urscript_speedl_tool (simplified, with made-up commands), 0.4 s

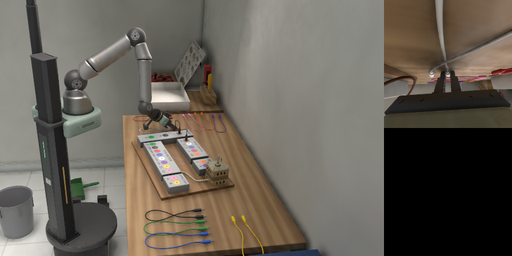R -51 929 1942, 68 64 36, -46 0 89, 11. Base. Camera 1805, 2 43 90, 100 -5 0

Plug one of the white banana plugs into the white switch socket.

speedl(in_tool([-0.082, -0.005, -0.067, -0.01, 0.00, -0.02]), a=5)
rq_move(255)
set_base([0.000, 0.000, 0.000])
